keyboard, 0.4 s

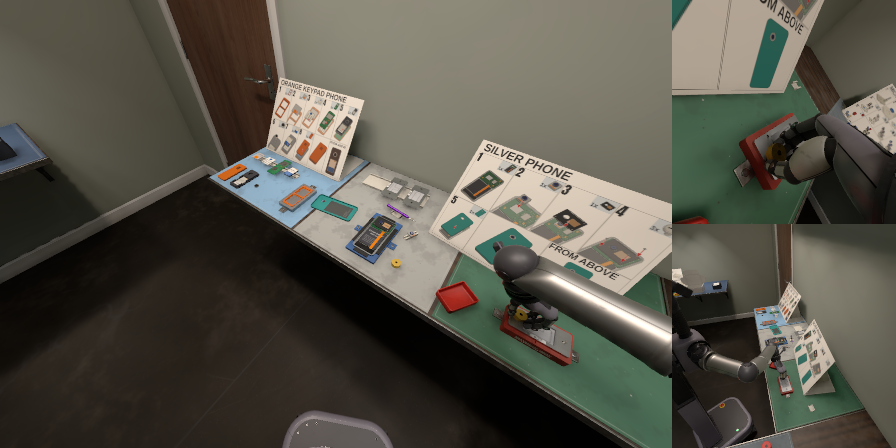R 422 545 222, 0 100 1, 94 0 -35, 18, tips 12 24 104, 18 55 105, 3 54 105, -10 49 102. Base. Camera 587, 0 73 68, 100 0 0

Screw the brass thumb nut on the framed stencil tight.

> z12 thumb 1 -10 0 index 0 8 0 middle 0 9 0 ring 0 10 0
